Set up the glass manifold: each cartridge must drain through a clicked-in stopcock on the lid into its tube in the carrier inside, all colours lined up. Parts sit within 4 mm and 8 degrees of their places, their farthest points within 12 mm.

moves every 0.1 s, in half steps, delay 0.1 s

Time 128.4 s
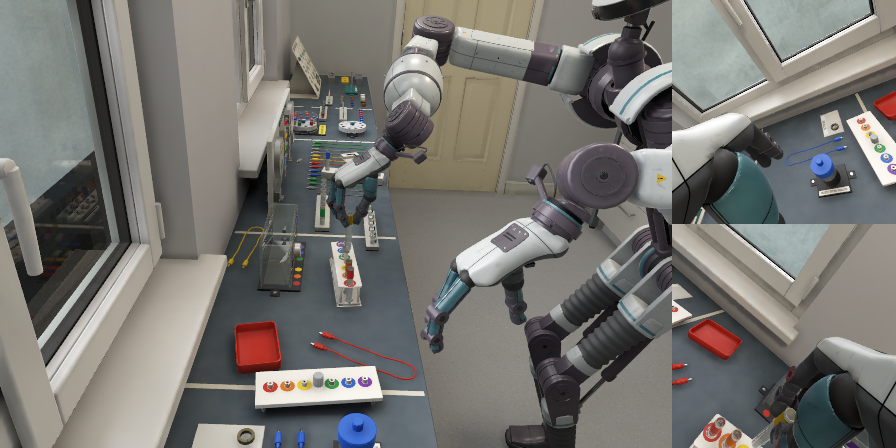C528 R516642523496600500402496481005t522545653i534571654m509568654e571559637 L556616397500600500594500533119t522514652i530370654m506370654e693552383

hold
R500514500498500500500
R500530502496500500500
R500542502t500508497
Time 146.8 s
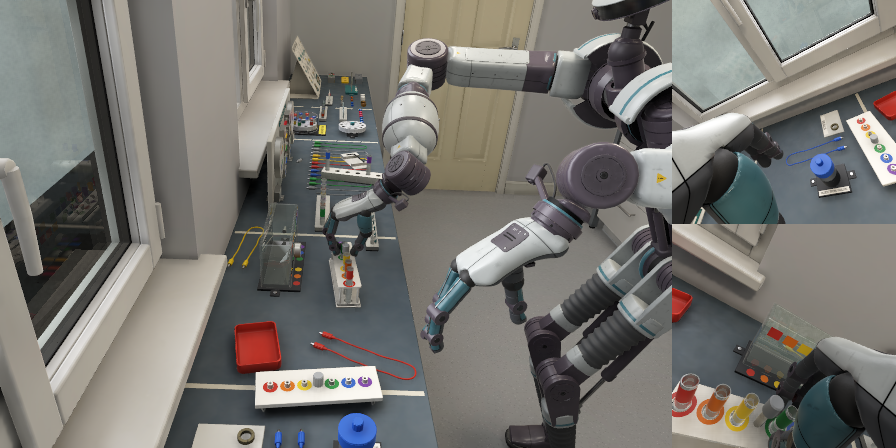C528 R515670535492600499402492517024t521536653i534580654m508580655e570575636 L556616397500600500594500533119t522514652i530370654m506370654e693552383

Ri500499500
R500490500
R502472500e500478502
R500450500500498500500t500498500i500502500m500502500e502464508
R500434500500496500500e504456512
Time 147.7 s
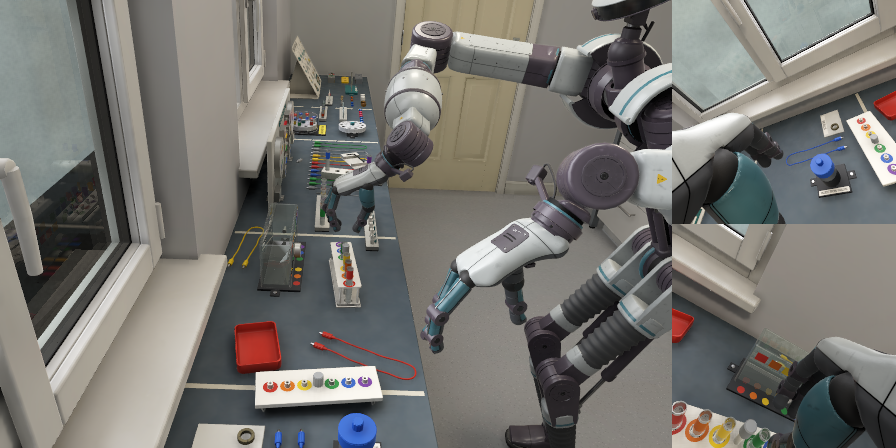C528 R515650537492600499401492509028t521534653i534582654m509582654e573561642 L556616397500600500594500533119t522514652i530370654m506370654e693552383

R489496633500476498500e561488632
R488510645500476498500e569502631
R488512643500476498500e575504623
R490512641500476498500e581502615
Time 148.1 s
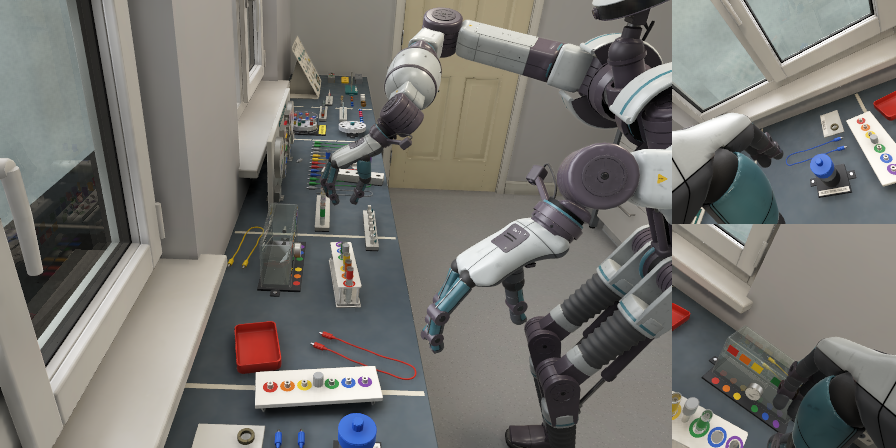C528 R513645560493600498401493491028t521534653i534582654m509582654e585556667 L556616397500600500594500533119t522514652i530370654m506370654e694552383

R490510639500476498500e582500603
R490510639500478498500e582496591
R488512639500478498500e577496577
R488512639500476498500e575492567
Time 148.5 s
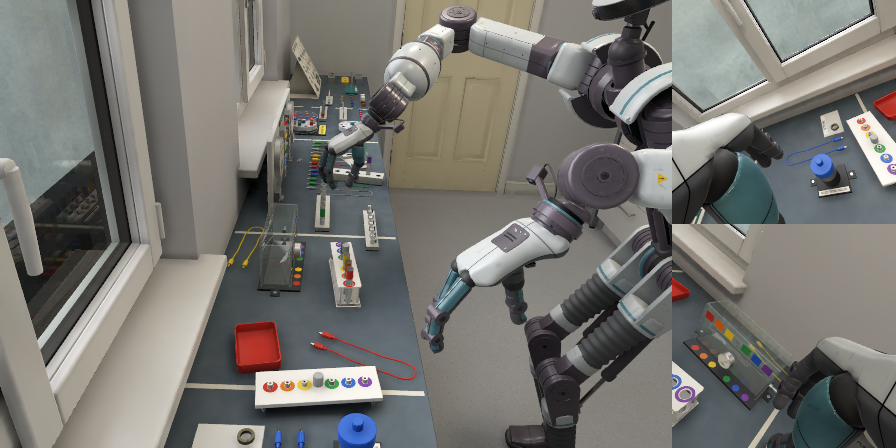C528 R511647590494600498404494473028t521534653i534582654m509582654e602556688 L556616397500600500594500533119t522514652i530370654m506370654e694552383

R487510637500476498500e570490557
R491510634500478498500e562496548
R491510628500478500500e556506542
R491512622502478500500e550536540
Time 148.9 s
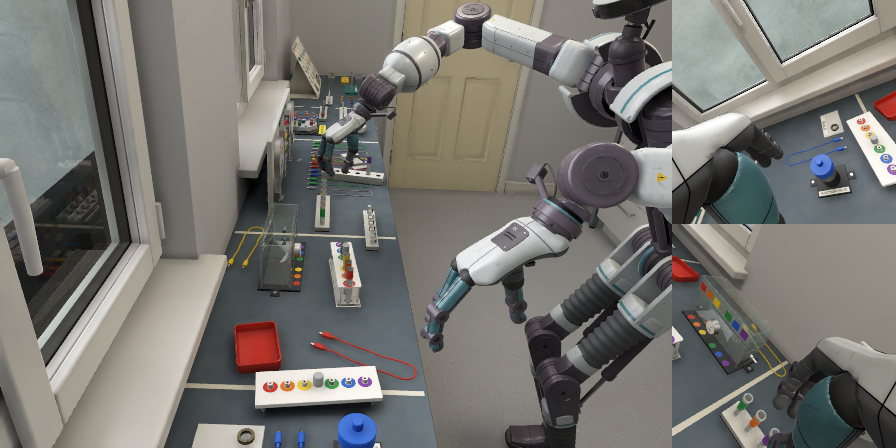C528 R509649619495600496410494458028t521534653i534582654m509582654e617555701 L556616397500600500594500533119t522514652i530370654m506370654e694551383

R489508621502478500500e550558540
R491512628500476498500e545562534
R489512635500476498500e535554525
R487508637500476500500e523546515
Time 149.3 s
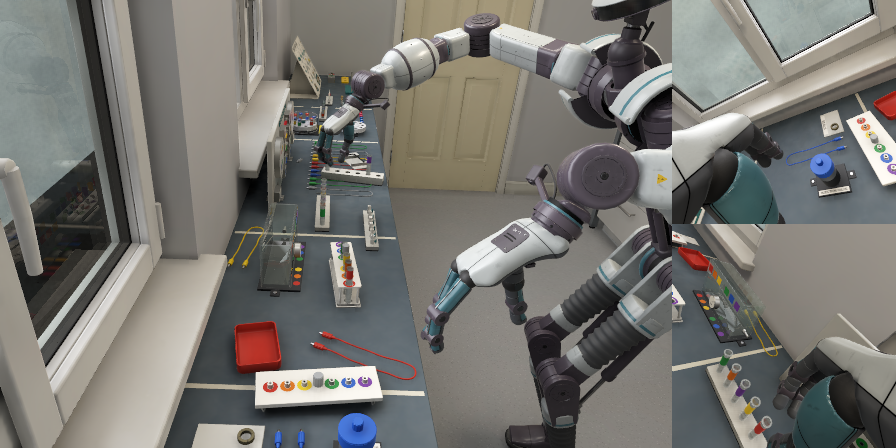C528 R507652645496600497417495444028t521534653i534582654m509582654e627565709 L556616397500600500594500533119t522514652i530370654m506370654e693552383

R489512635500476498500e512542508
R489508629502476500500e500534500
R491512620502478500500e488530494
R488506609502480500500e482524489
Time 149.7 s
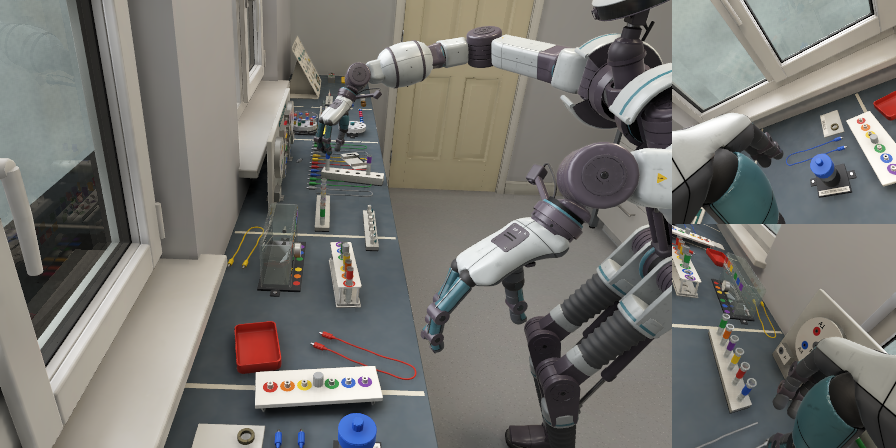C528 R505653671497600496427495432028t521534653i534582654m509582654e631574711 L556616397500600500594500533119t522514652i530370654m506370654e693552383

R492510592502482498500e471522483
R493508572502486500500e469512483
R494512554502488500500e475512483
R497516532502492500500
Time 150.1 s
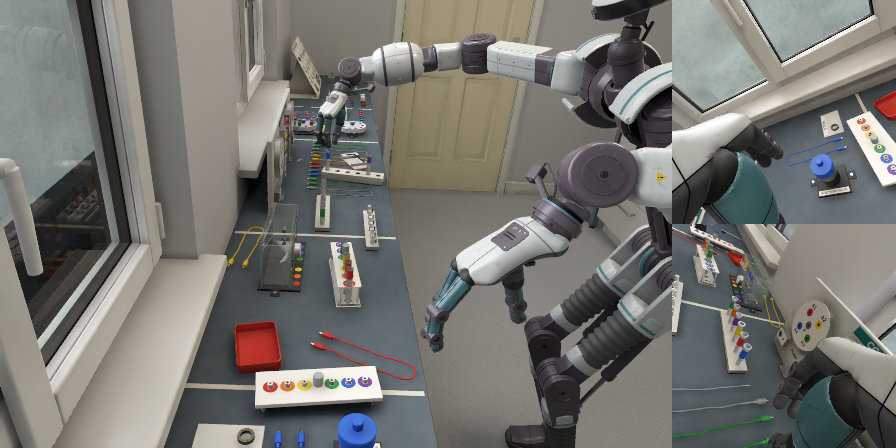C528 R503655694497600495438495422028t521534653i534582654m509582654e626578709 L556616397500600500594500533119t522514652i530370654m506370654e693552383

R498518512
R498512504
hold
hold
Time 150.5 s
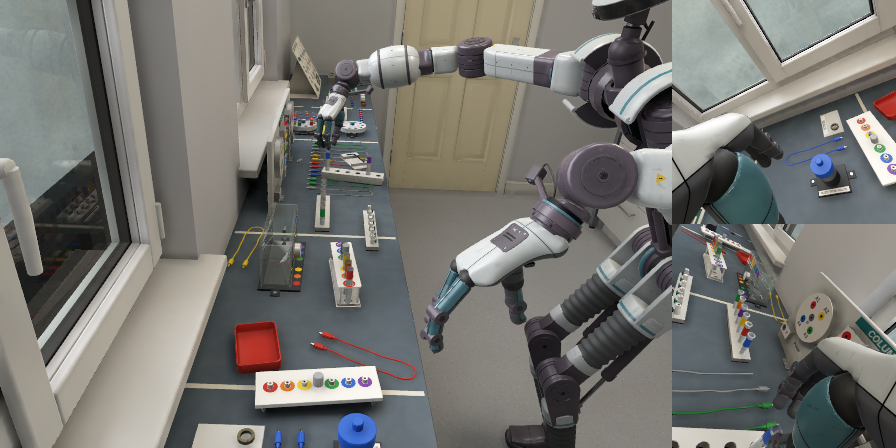C528 R503659699497600496441495420028t521534653i534582654m509582654e623581707 L556616397500600500594500533119t522514652i530370654m506370654e693552383

hold
hold
R500502500
R496514502502498500500
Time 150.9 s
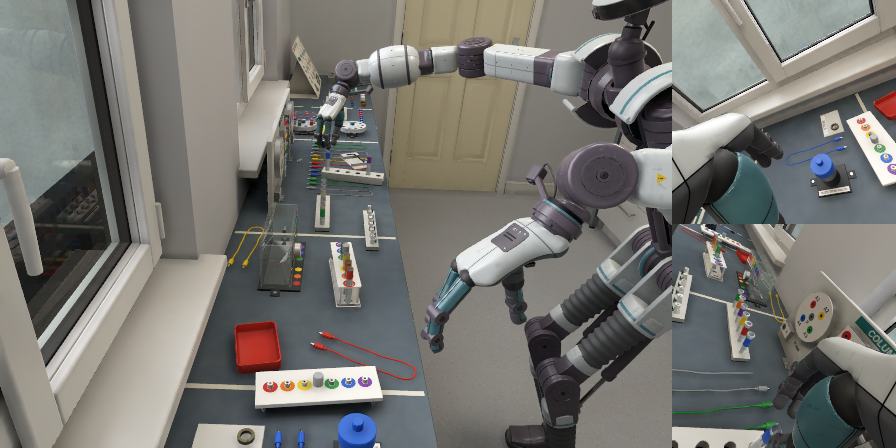C528 R503659699497600496441495420028t521534653i534582654m509582654e623581707 L556616397500600500594500533119t522514652i530370654m506370654e693552383

R494526504
R496536502
R498540502
R500538500
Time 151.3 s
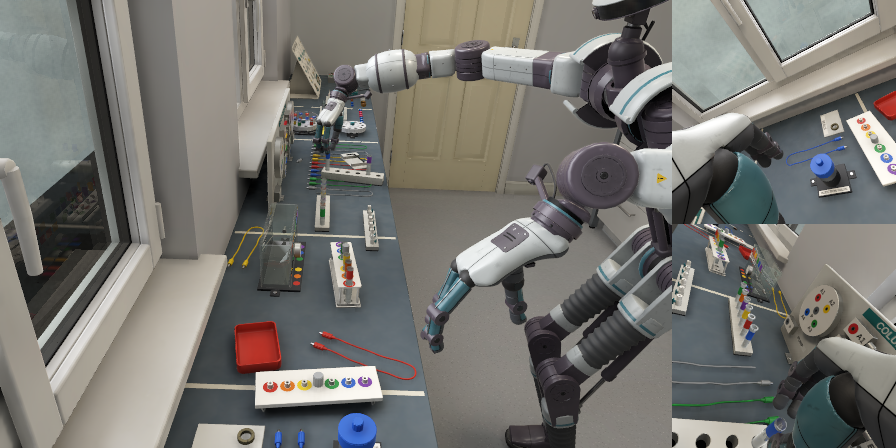C528 R502664699498600497441496419028t521534653i534582654m509582654e621583705 L556616397500600500594500533119t522514652i530370654m506370654e693552383

R500532500
R500518500
hold
hold
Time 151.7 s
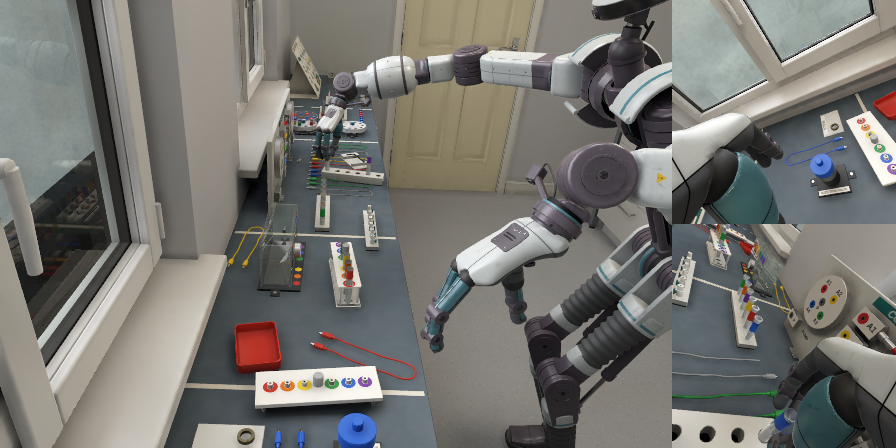C528 R502670699497600497441496419028t521534653i534582654m509582654e620587704 L556616397500600500594500533119t522514652i530370654m506370654e693552383

Rt500502500i500499500m500498500
Rt500506500i500496500m500495500
Rm500495500
Rt500505500i500496500m500495500
Rt500505500i500496500m500495500
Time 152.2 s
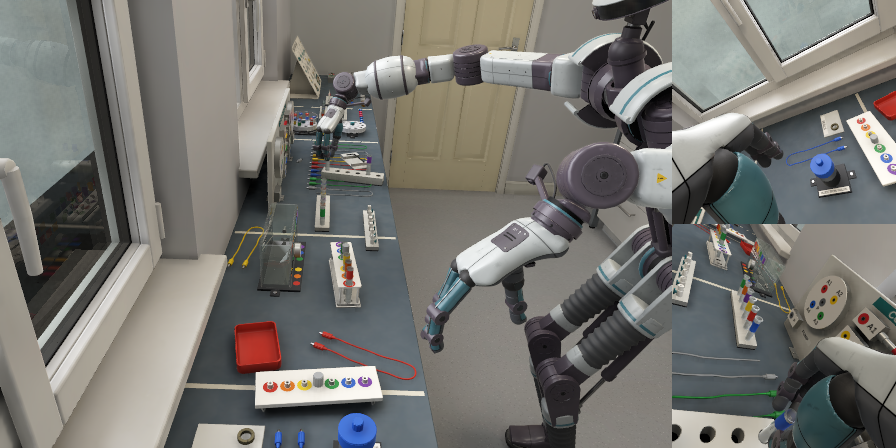C528 R502670699497600497441496419020t521538653i534579654m509578655e620587704 L556616397500600500594500533119t522514652i530370654m506370654e693552383

Rt500504500i500496500m500495500
Rt500504500i500496500m500495500
Rt500505500i500496500m500495500
Rt500500499i500496500m500499500
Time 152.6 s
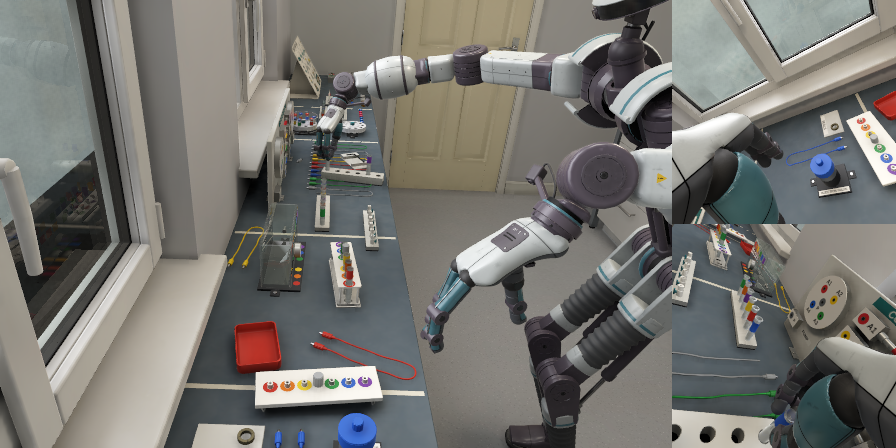C528 R502670699497600497441496419010t521543653i534574654m509572655e620587704 L556616397500600500594500533119t522514652i530370654m506370654e693552383

R500502500t500499499i500495500m500500499
Rt500503499i500500499m500498499
Rt501509498i500500499m499495498
Rt501513497i499499499m499494498
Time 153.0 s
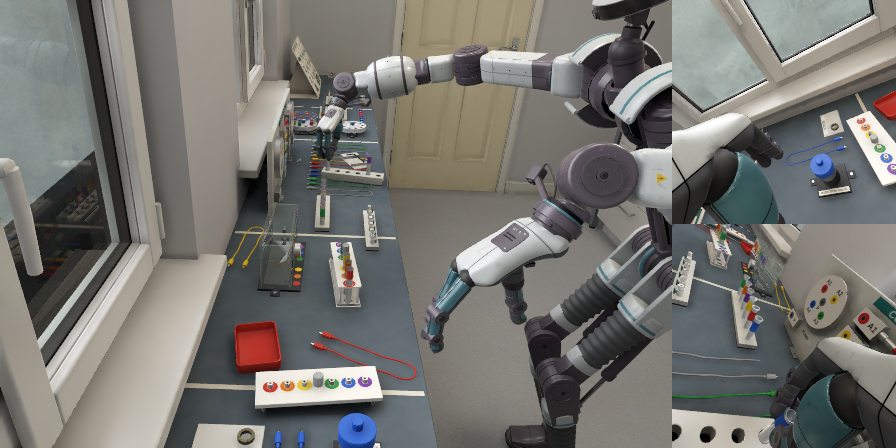C528 R502670699497600497441496419008t521542653i534570655m509571655e620587704 L556616397500600500594500533119t522514652i530370654m506370654e693552383

Rt501511497i499496499
Rt500509498
Rm500494498
hold
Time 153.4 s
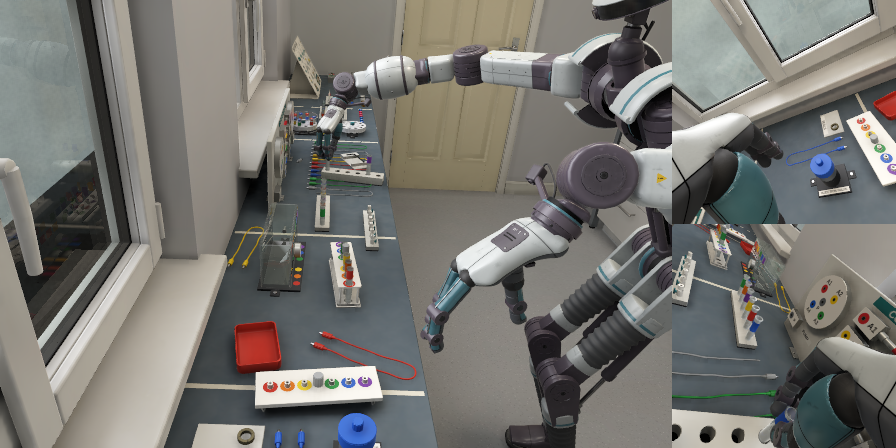C528 R502670699497600497441496419005t522546653i534571654m509571655e620587704 L556616397500600500594500533119t522514652i530370654m506370654e693552383

Rt500510497
hold
R500498500i499495499
R500482500e500484504
R500464500t500511497i499495498m499493497e502476506
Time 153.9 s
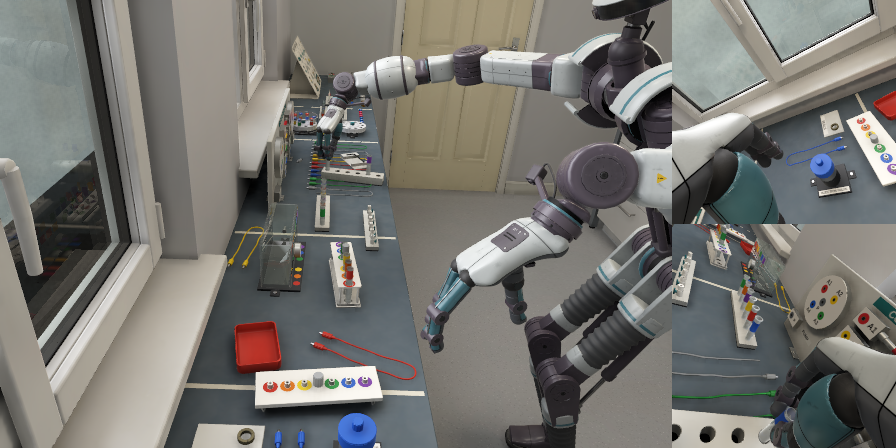C528 R502670699497600497441496419005t522545653i534571654m509571655e620587704 L556616397500600500594500533119t522514652i530370654m506370654e693552383

R500448498500502500500e508472510
R502440490500506500500e515468513
R505434464500512500500t501511496
R505428436500518500500
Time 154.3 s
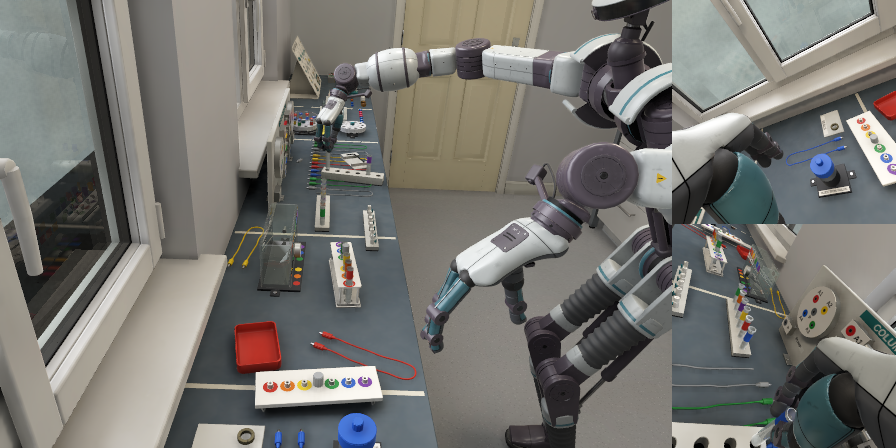C528 R502661698498600497440496420005t521546653i534571654m508570655e622581706 L556616397500600500594500533119t522514652i530370654m506370654e693552383

R508440412500520500500t501512496
R510450400500520500500i499495498m500493497e527458517
R510464392498520500500e520460511
R510474390498520500500e512466506
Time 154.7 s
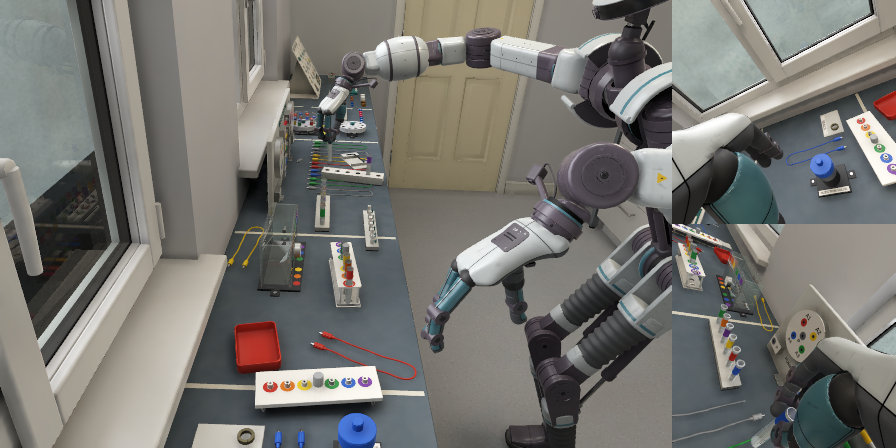C528 R503648684497600498431497428004t521546653i534571654m508570655e630572711 L556616397500600500594500533119t522514652i530370654m506370654e693552383

R510486388500520500500e504468500
R510490388500520500500e490466492
R509494386498520500500e481462487
R509494386498520502500
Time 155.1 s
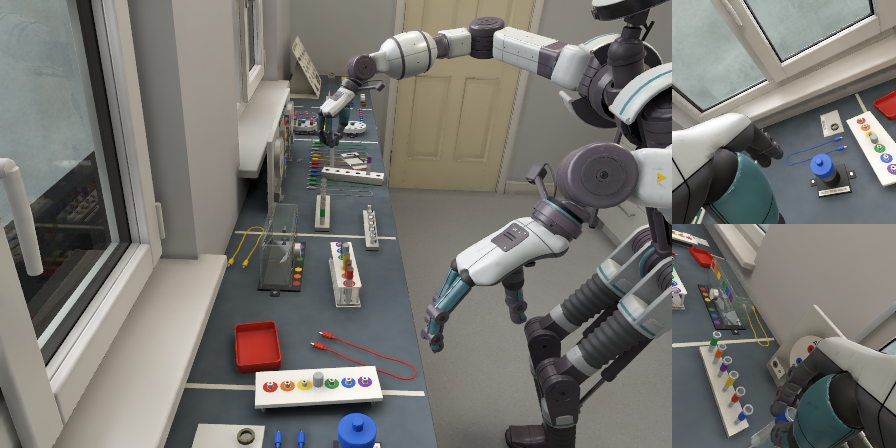C528 R505644658497600499420497440004t522546653i534571654m509570655e630565711 L556616397500600500594500533119t522514652i530370654m506370654e693552383

R509494386500520502500
R510494388500520500500e459462470
R509492386500520500500e453466464
R509494386500520500500e450474462
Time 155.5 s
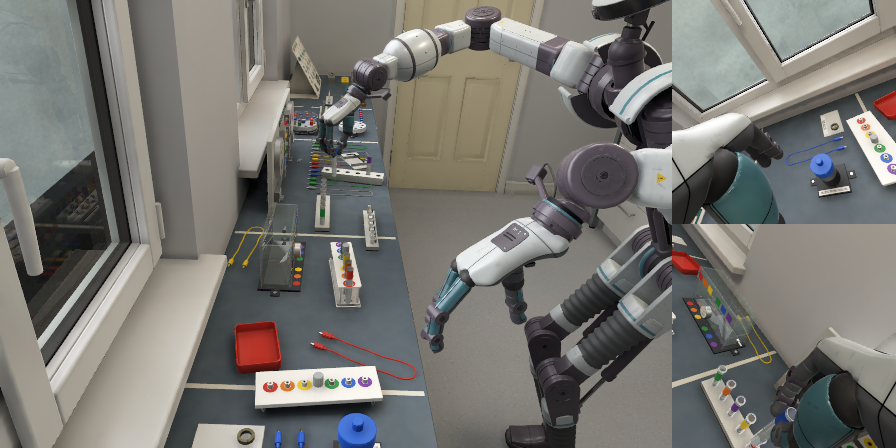C528 R507642634496600499412496452004t521546653i534571654m509570655e624556706 L556616397500600500594500533119t522514652i530370654m506370654e693552383

R507492386500520500500e446482458
R509496386500520500500e442486452
R507492386498520502500e440492448
R507492386498520502500e438490442
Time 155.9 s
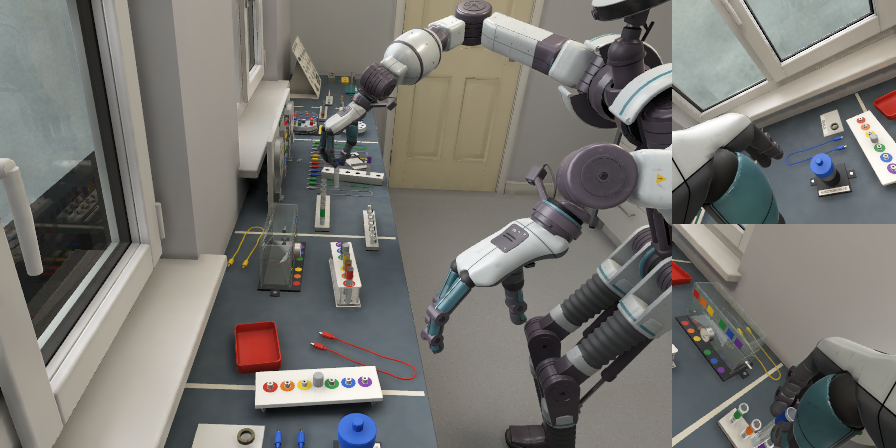C528 R509641609497600500406497465004t521546653i534571654m509570655e613552697 L556616397500600500594500533119t522514652i530370654m506370654e693552383

R511502385500520500500e433498437
R509488384500520502500e433494429
R511494385500520500500e431496419
R511496385500520500500e432492413
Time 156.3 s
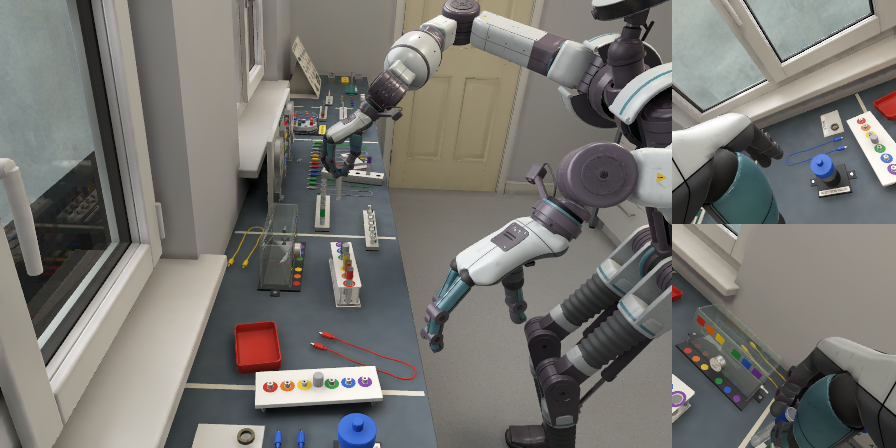C528 R511639585496600499402496480004t521546653i534571654m509570655e599551684 L556616397500600500594500533119t522514652i530370654m506370654e693552383

R507492386500520502500e434492405
R509494386500520500500e438496402
R510494394500518500500e444498400
R508500408502518500500e452498406
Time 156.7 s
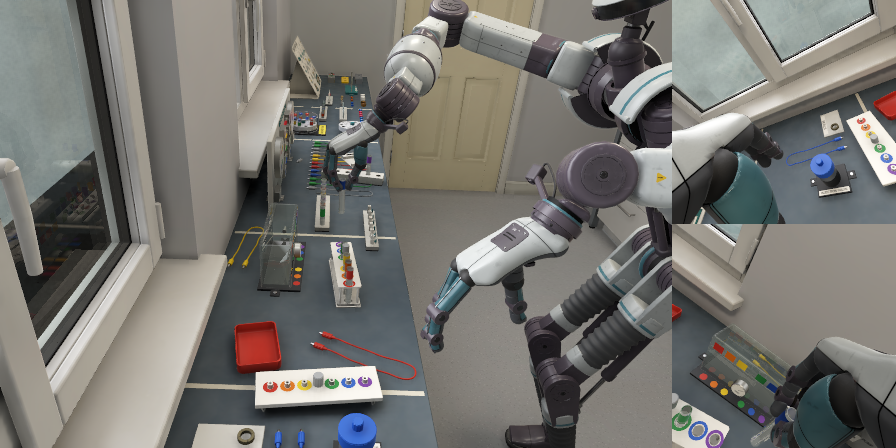C528 R513638561496600500400496494004t521546653i534571654m509570655e585549665 L556616397500600500594500533119t522514652i530370654m506370654e693552383

R507504426502516502500e463502421
R506510444500512502500e474506441
R503518470500508500500
R502520492t500511497
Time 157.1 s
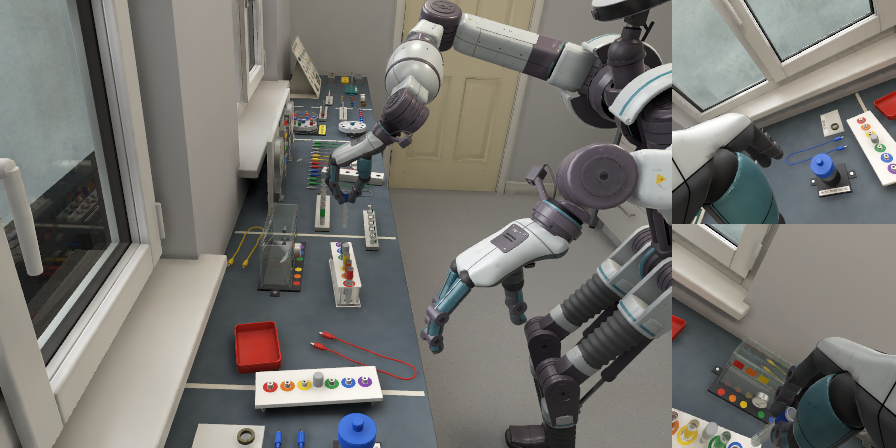C528 R514639544496600501400496506004t521546653i534571654m509570655e577550648 L556616397500600500594500533119t522514652i530370654m506370654e693552383

R500514502
hold
R500500500
hold
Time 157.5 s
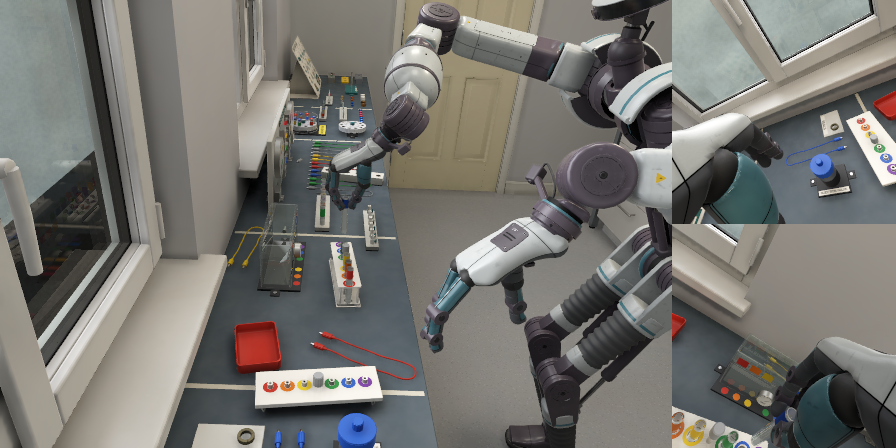C528 R514642543496600501400496508004t521546653i534571654m509570655e576551646 L556616397500600500594500533119t522514652i530370654m506370654e693552383

hold
hold
R498514500502500500500
R496530498506500500500
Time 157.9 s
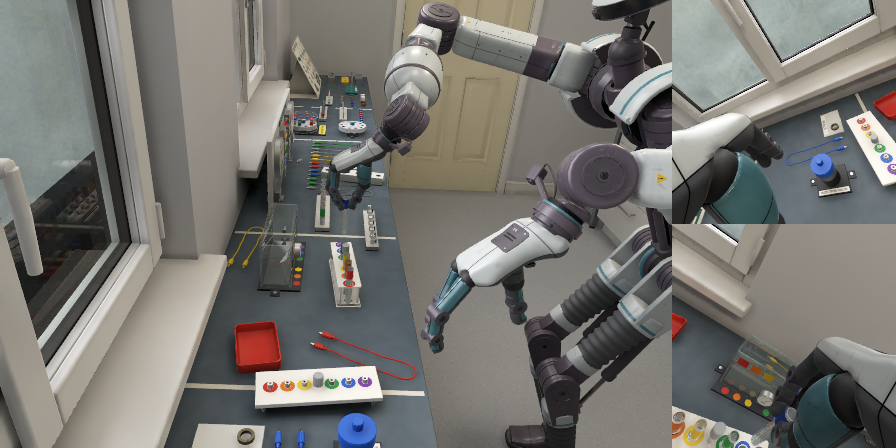C528 R515642543496600501400496507004t521546653i534571654m509570655e576551646 L556616397500600500594500533119t522514652i530370654m506370654e693552383

R498544498e491516484
R498544498
R500540500
R500532502
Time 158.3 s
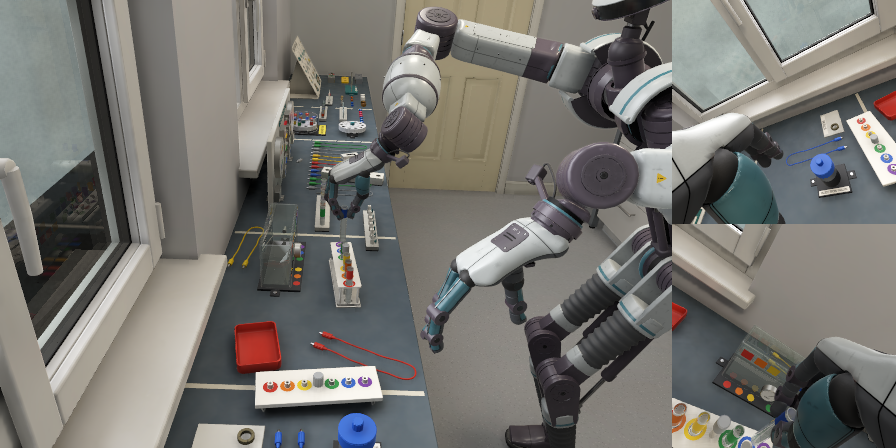C528 R514649543496600504400496507004t521546653i534571654m509570655e574555643 L556616397500600500594500533119t522514652i530370654m506370654e693552383

R500522502
R500516500
R500514498
R500514500
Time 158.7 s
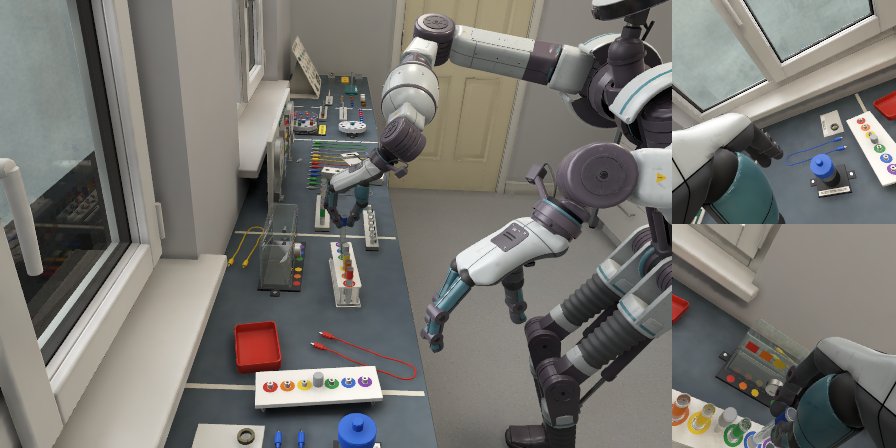C528 R514655543496600504400496507004t521546653i534571654m509570655e573559643 L556616397500600500594500533119t522514652i530370654m506370654e693552383

R500516500e498502496
R500516500
R500510500
hold
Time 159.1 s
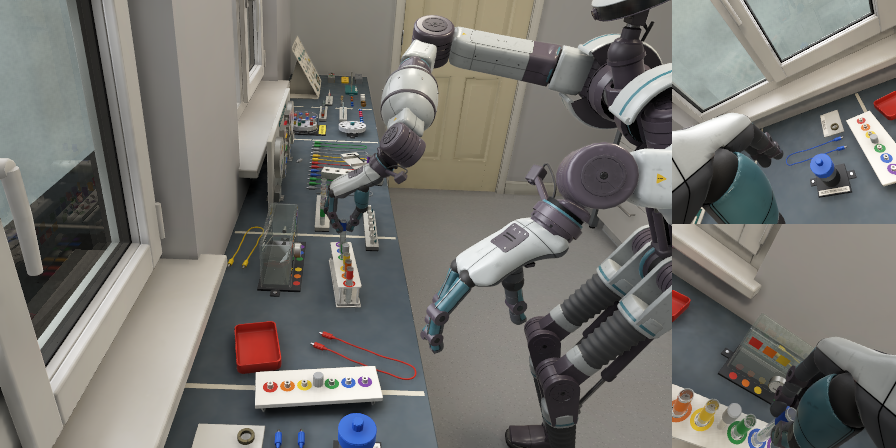C528 R514658543496600504400496507004t521546653i534571654m509570655e573560642 L556616397500600500594500533119t522514652i530370654m506370654e693552383

hold
hold
R500512500
R500526500
R500538500
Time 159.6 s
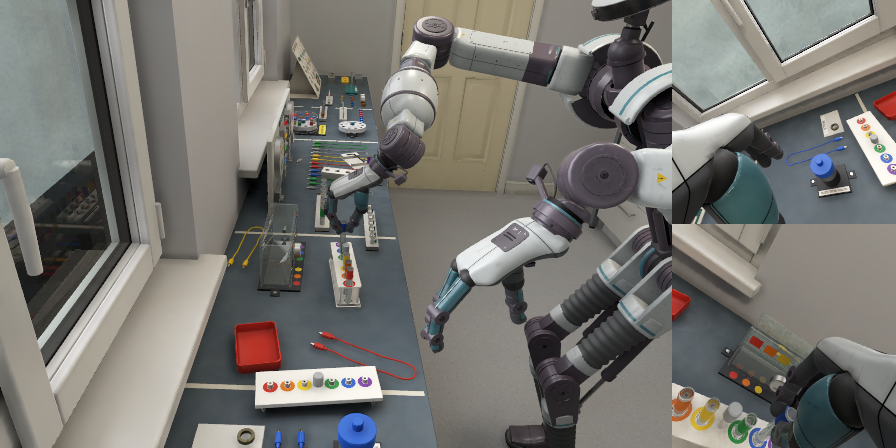C528 R514659543496600504400496507004t521546653i534571654m509570655e573561642 L556616397500600500594500533119t522514652i530370654m506370654e693552383

R500540500
R500536500e498518494
R500524500
R500516500
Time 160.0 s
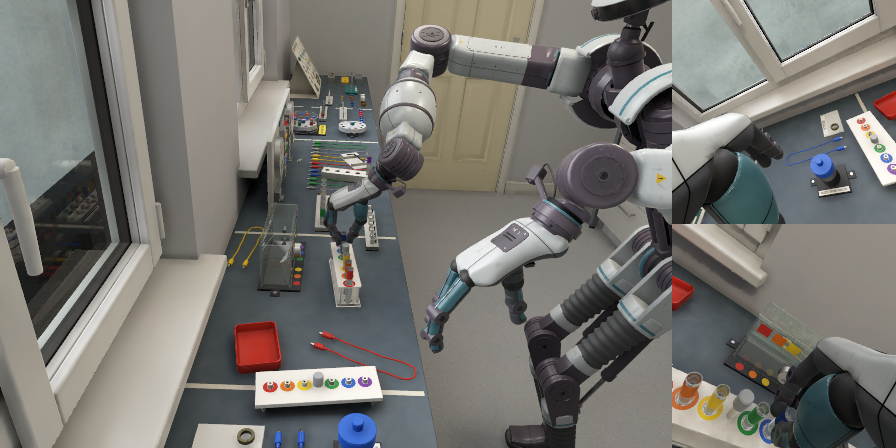C528 R514667543497600504400496507004t521546653i534571654m509570655e572566641 L556616397500600500594500533119t522514652i530370654m506370654e693552383

R502520500
hold
hold
hold
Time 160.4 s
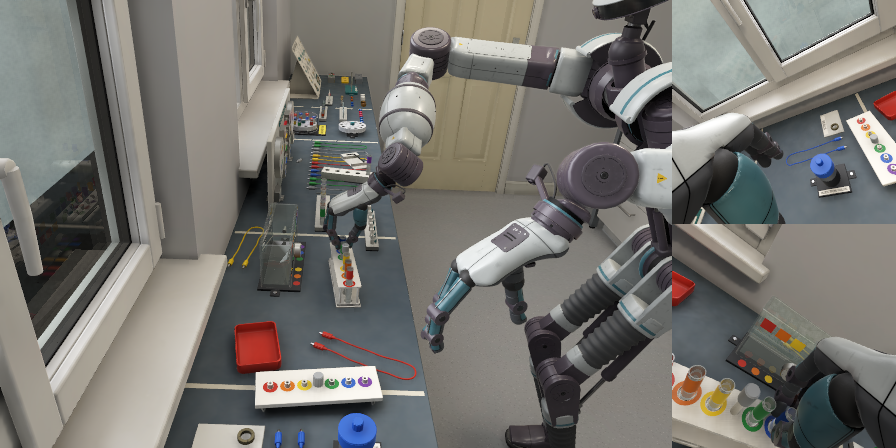C528 R514670543496600504400496507004t521546653i534571654m509570655e572568641 L556616397500600500594500533119t522514652i530370654m506370654e693552383

Rt500509498i499496499m500495498
Rt500503499i500499499m500498499
Rt500499500i500501500m500501500
hold
Rt500499500i500501500m500501500
R500502500i500501500m500501500
Rt500497500i500503500m500503500
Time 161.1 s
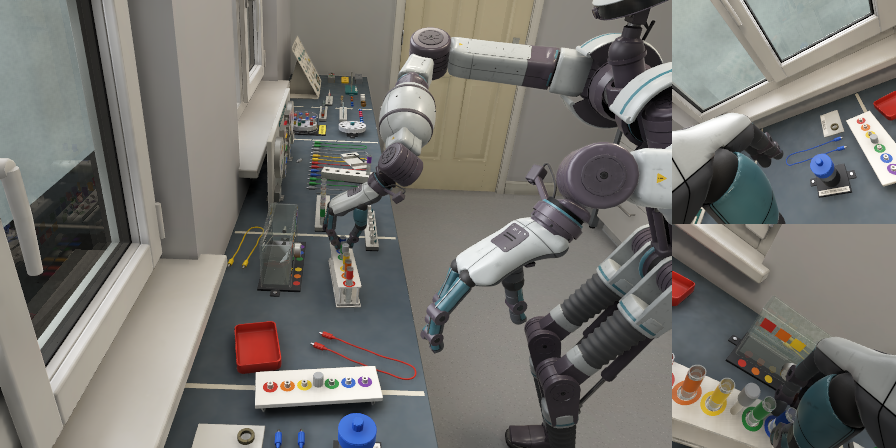C528 R514670543496600504400496507008t521544654i534572654m509572655e572568641 L556616397500600500594500533119t522514652i530370654m506370654e693552383

Rt500493499i500508500m500508499
Rt500492499i500510500m500509499
Rt500495500i500506501m500505500
R500496500i500501501
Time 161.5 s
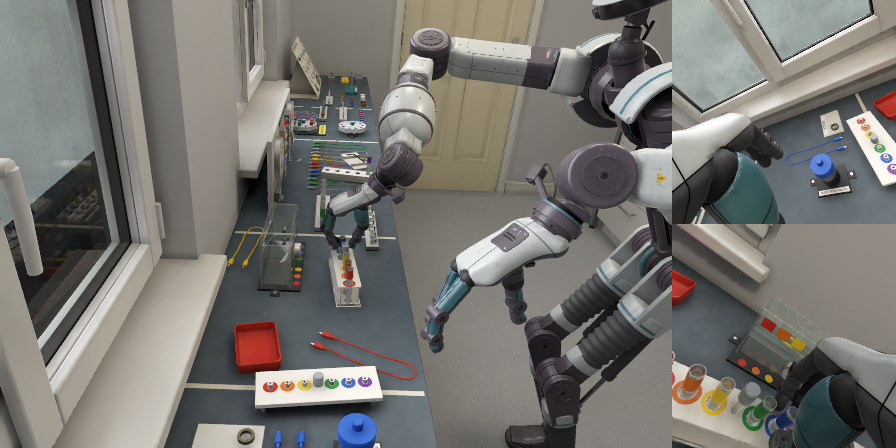C528 R514670543496600504400496507024t521537653i534581654m509580654e572568641 L556616397500600500594500533119t522514652i530370654m506370654e693552383

R500482500i500498500
R500462500500498500500t501498500i500501500m500502500e502472504
R500442500500496500500e506456512
R502430506500490500500e511454520
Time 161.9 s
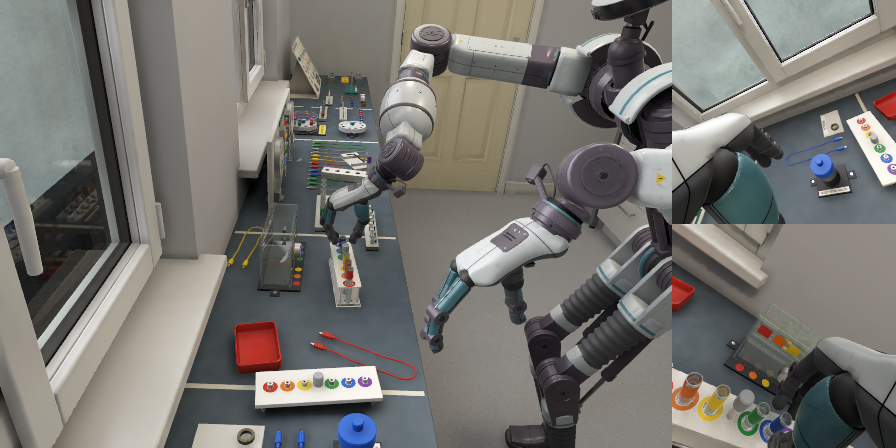C528 R514666543496600504400496507025t521535653i534581654m509581655e572566641 L555616397500600500594500533119t522514652i530370654m506370654e693552383

R505416528500482500500e526444555
R510418560500474498500e541446584
R514444598498470498500e561460620
R519484625498470498500e573480633
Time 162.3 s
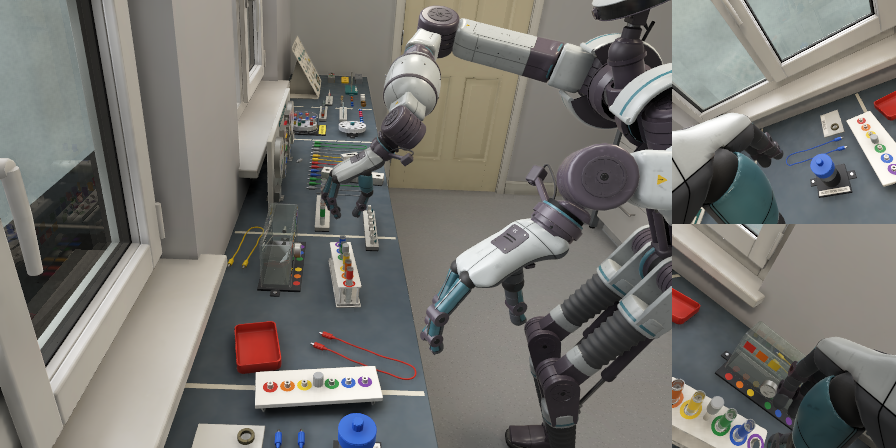C528 R516648551495600503400496492028t521534653i534582655m509583654e577554652 L556616397500600500594500533119t522514652i530370654m506370654e693552383

R524508637498472498500e584496637
R522510637498472498500e591502630
R524510637500472498500e597498618
R523510635500472498500e598496604
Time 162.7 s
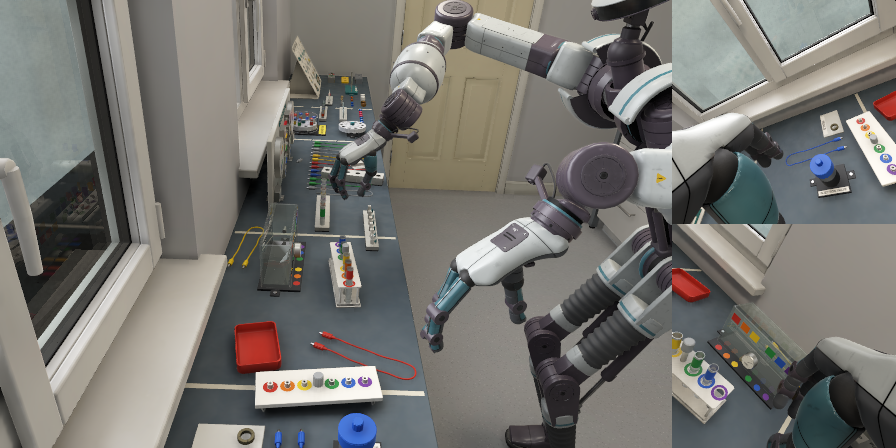C528 R520649579495600501404496471028t522534653i534582655m509583654e594552679 L556616398500600500594500533119t522514652i530370654m506370654e693552383

R521508635498474498500e602496596
R525516635498474496500e602520588
R519506633498474498500e601514578
R519508631500474498500
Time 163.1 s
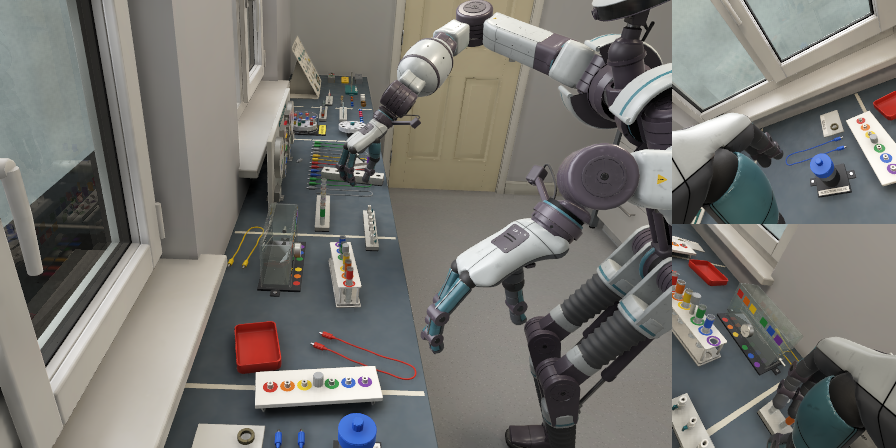C528 R525651604495600500411496455029t522534653i534582655m509583654e616553700 L556616397500600500594500533119t522514652i530370654m506370654e693552383

R523516625500474496500
R517504613500476498500e580522547
R517506613500476498500e580564547
R521510621500474498500e584574545
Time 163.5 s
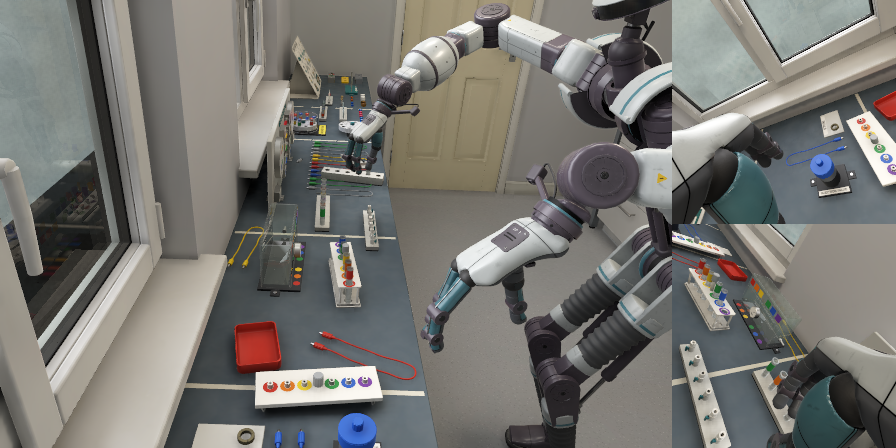C528 R529652633495600499422496438029t522534653i534582655m509583654e635556712 L556616397500600500594500533119t522514652i530370654m506370654e693552383

R523512631498472498500e577558535
R519506633498472498500e561538524
R521510629500472498500e547530516
R519508623500474498500e534520511
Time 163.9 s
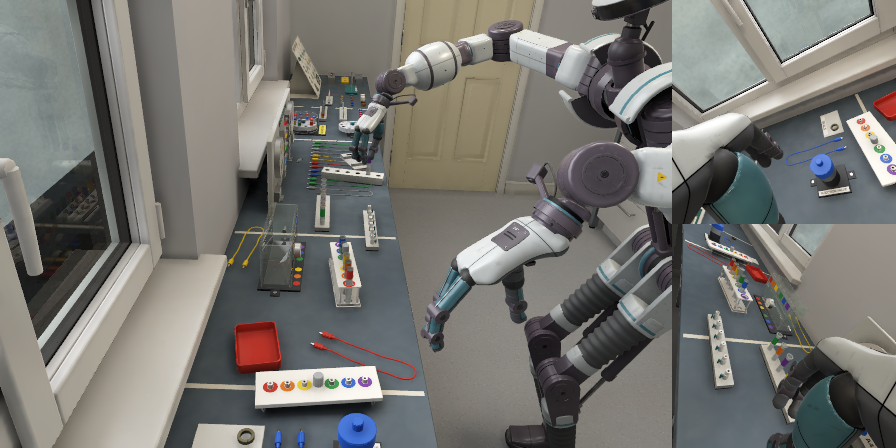C528 R534655660496600497435495424029t521534653i534582655m509583654e651569719 L556616398500600500594500533119t522514652i530370654m506370654e693552383

R517504613500476498500e518512505
R516508599500478498500e506510502
R513510584500480498500e500508500
R509508568500482500500e492504498
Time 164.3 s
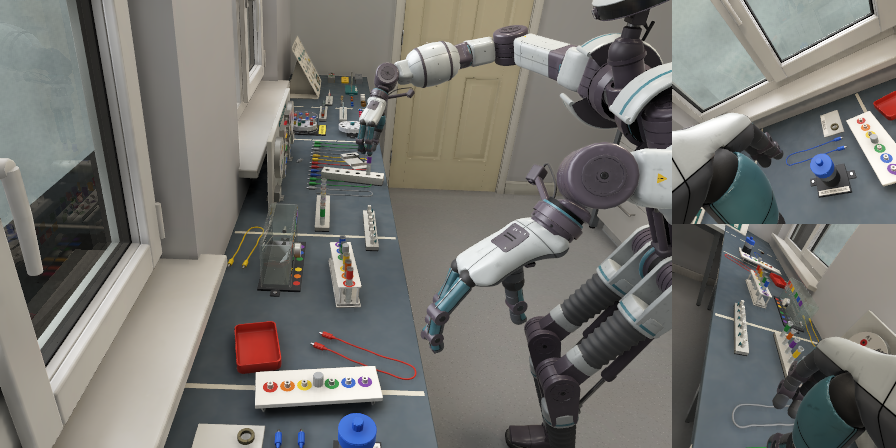C528 R538656683497600496449495414029t522534653i534582655m509583654e656572721 L556616397500600500594500533119t522514652i530370654m506370654e693552383

R506514548502486498500
R501516524
R500516508502498498500
R500508502
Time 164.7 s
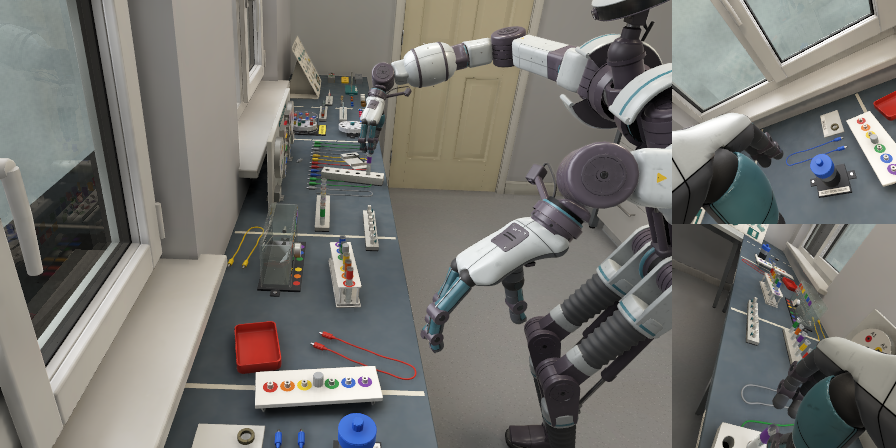C528 R539659692498600495456495411029t522534653i534582655m509583654e655574721 L556616397500600500594500533119t522514652i530370654m506370654e693552383

R500502500
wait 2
R500512498502498500500
R498526496
R498536498
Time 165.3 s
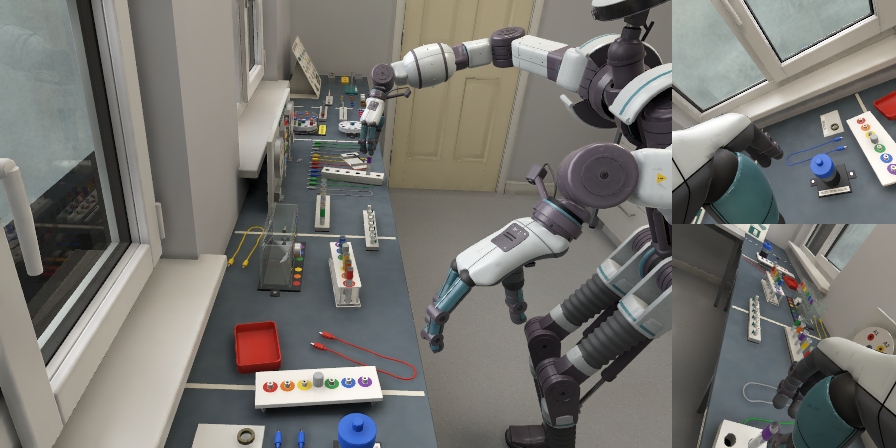C528 R539660692498600496456496410029t521534653i534582655m509583654e654574721 L556616397500600500594500533119t522514652i530370654m506370654e693552383

R498536500
R500534500
R502530500
R500518500
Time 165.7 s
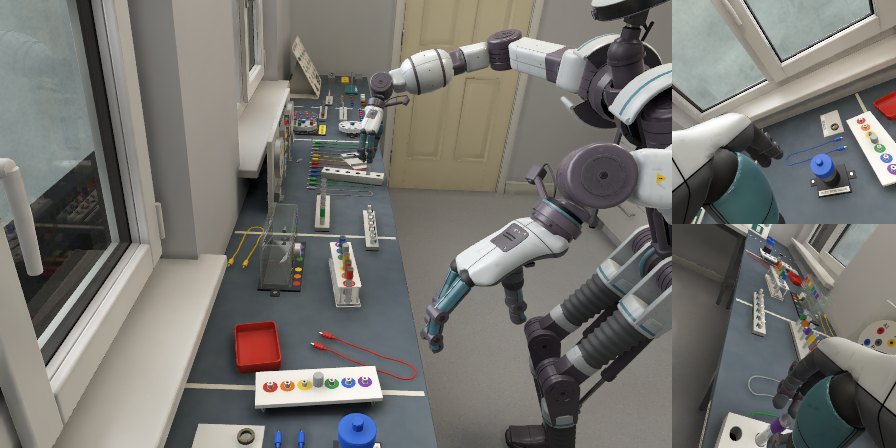C528 R539668692498600496457496410029t522534653i534582655m509583654e652577720 L556616397500600500594500533119t522514652i530370654m506370654e693552383

R500506500
hold
Rt500502500i500498500m500498500
Rt500505500i500495500m500495500
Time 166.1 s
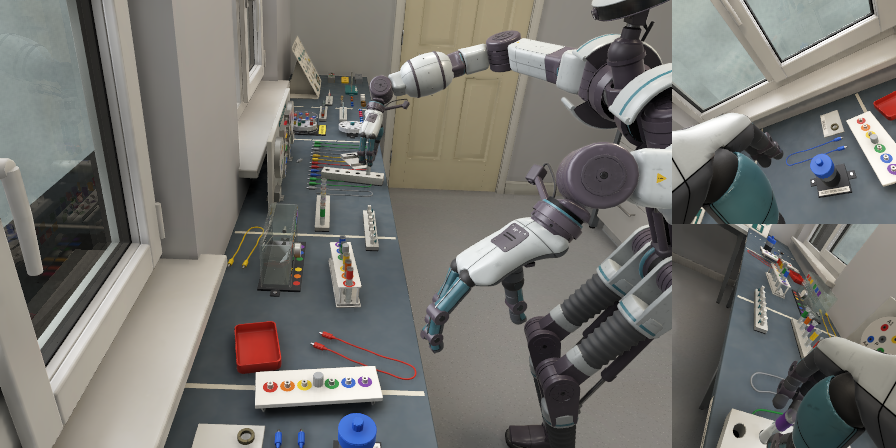C528 R539670692498600497457496410028t521534653i534582655m509583654e652577720 L556616397500600500594500533119t522514652i530370654m506370654e693552383

hold
Rt500504500i500495500m500495500
Rt500504500i500495500m500495500
Rt500504500i500495500m500495500
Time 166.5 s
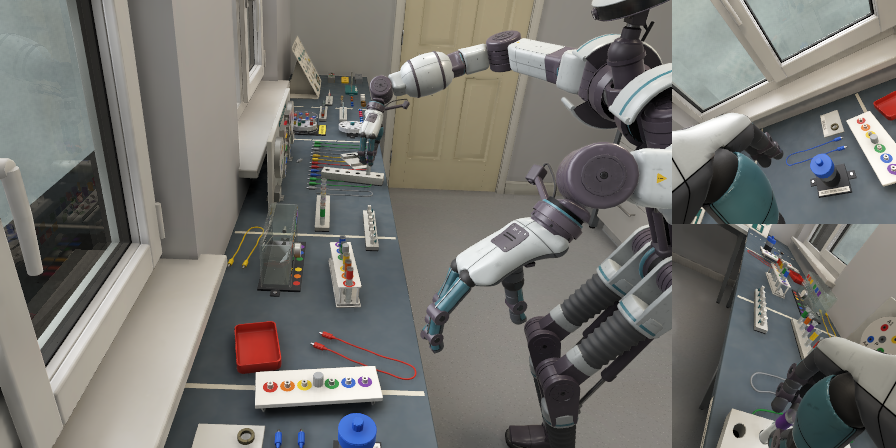C528 R539670692498600497457496410017t522539653i534576655m509577655e652577720 L556616397500600500594500533119t522514652i530370654m506370654e693552383

Rt500504500i500495500m500495500
Rt500504500i500495500m500495500
Rt499504500i500494500m500495500
Rt499499500i500494500m500500499
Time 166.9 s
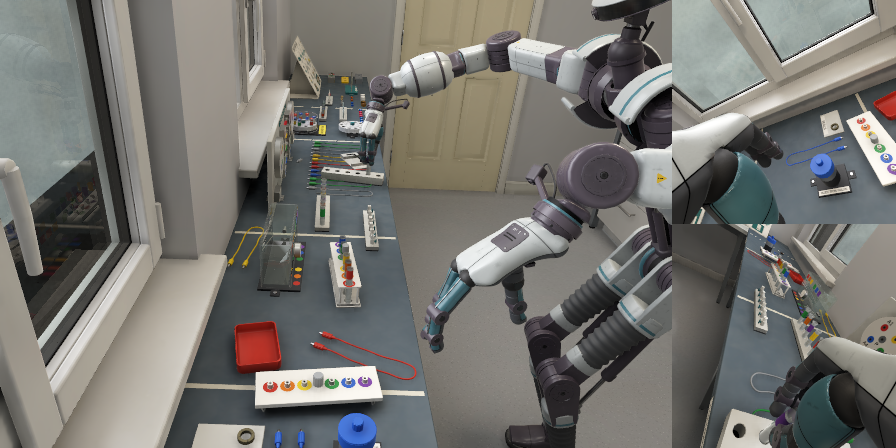C528 R539670692498600497457496410008t522543653i534570655m509571655e652577720 L556616397500600500594500533119t522514652i530370654m506370654e693552383

Rt500503499i499499499m500498499
Rt501509497i499498498m500496498
Rt501512497m500494498
Rt501510497i499497499
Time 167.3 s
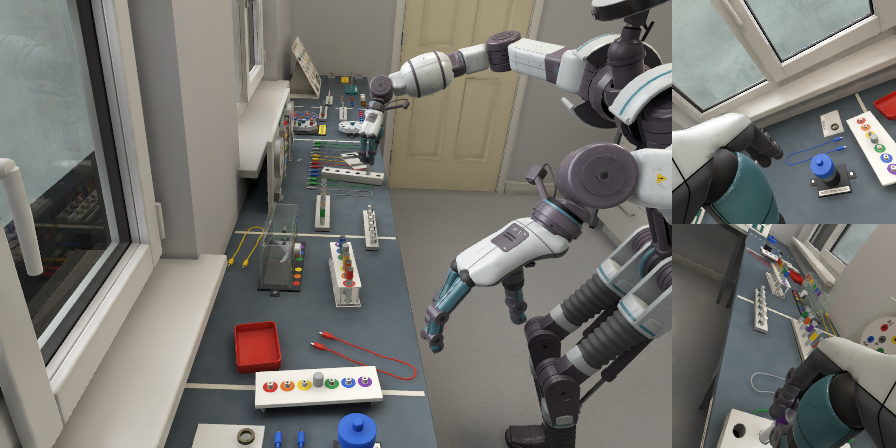C528 R539670692498600497457496410006t522544653i534568654m509570655e652577720 L556616397500600500594500533119t522514652i530370654m506370654e693552383

Ri499496499
hold
hold
R500482500
